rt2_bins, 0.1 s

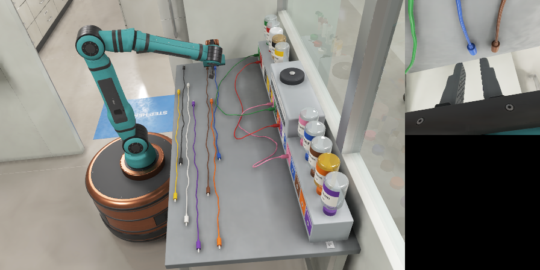R 497 301 58, -9 73 -68, -99 -13 -1, 22. Camera 733 -1285 1031, -16 72 -68, 99 12 -11

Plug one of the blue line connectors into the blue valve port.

0 127 131 126 128 128 128 204
